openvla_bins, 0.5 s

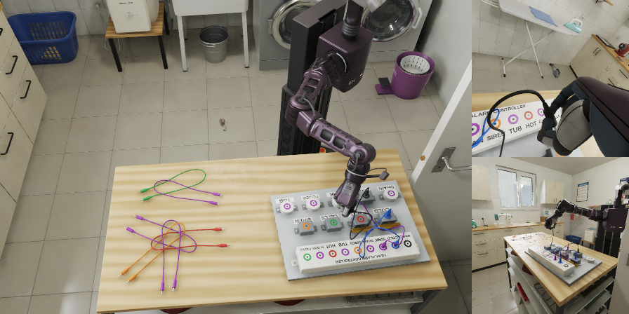R 364 178 1374, 17 69 70, -64 62 -45, 1, tips 16 29 90, 15 48 92, 5 38 53, -9 36 47, -18 35 43. Base. Camera 1427, -3 -61 -79

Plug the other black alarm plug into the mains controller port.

129 129 128 128 128 128 0 128 128 128 128 128 128 128 128 128 128 128 128 128 128 128 171 209 128
